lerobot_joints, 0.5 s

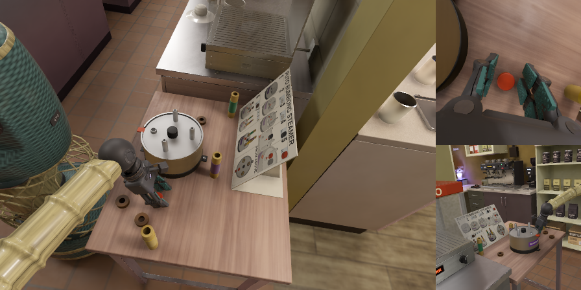R joints 117 64 64 137 76 75 77, 593 -242 30, 38 -1 -93, -3 -100 0, 46. Torso joints 462. Camera 710 -580 756, 7 61 -79, 100 1 10
{"j1.pos": 117.4, "j2.pos": 63.6, "j3.pos": 64.3, "j4.pos": 136.8, "j5.pos": 75.6, "j6.pos": 74.7, "j7.pos": 76.7, "grip.pos": 41, "t1.pos": 462.2}

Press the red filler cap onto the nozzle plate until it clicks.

{"j1.pos": 117.3, "j2.pos": 63.4, "j3.pos": 64.2, "j4.pos": 136.8, "j5.pos": 75.6, "j6.pos": 74.6, "j7.pos": 76.8, "grip.pos": 16, "t1.pos": 462.2}
